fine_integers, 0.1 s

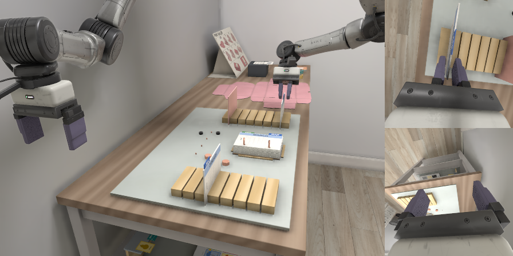R 580 -222 1005, 0 0 -100, 0 -100 0, 94. L -169 141 875, 58 0 -82, 0 -100 0, 18. Base. Camera 949 199 1224, -85 -34 -40, -34 94 -6
57991,-22231,100548,31408,3,-2,9400,-16877,14119,87476,-29921,68,-9542,1757,0,0,0

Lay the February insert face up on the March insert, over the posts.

57994,-22221,100534,31411,3,2,9400,-16960,14128,86212,-29949,69,-9473,1757,-18,-3,0
